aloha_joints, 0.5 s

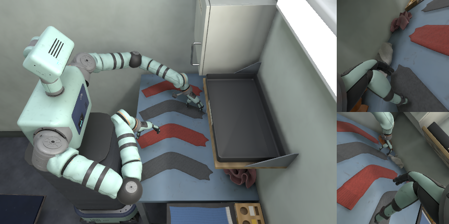R joints 70 37 -68 134 76 -116 119, 364 -11 162, 0 0 -100, 93 37 0, 81, tips 13 -10 103, 18 89 104, 3 90 105. L joints 55 51 -56 72 82 -49 16, 615 255 38, 0 0 -100, -89 45 0, 68, tips 13 1 105, 18 -79 105, 4 -79 105. Torso joints 267. Base. Camera 485 -621 1072, -2 63 -77, 100 0 -2
[0.962, 0.889, -0.977, 1.259, 1.424, -0.848, 0.285, 0.84, 0.013, 0.001, 0.105, 0.018, -0.079, 0.105, 0.004, -0.079, 0.105, 1.215, 0.652, -1.185, 2.335, 1.324, -2.019, 2.075, 1.00, 0.013, -0.010, 0.103, 0.018, 0.089, 0.104, 0.003, 0.090, 0.105, 0.267, 0.000, 0.000, 0.000]

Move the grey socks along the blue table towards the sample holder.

[0.962, 0.889, -0.975, 1.261, 1.424, -0.850, 0.286, 0.84, 0.013, 0.001, 0.104, 0.018, -0.079, 0.105, 0.004, -0.080, 0.105, 1.220, 0.430, -1.265, 2.147, 1.219, -2.000, 2.074, 0.86, 0.013, -0.001, 0.105, 0.018, 0.080, 0.105, 0.003, 0.081, 0.105, 0.267, 0.000, 0.000, 0.000]
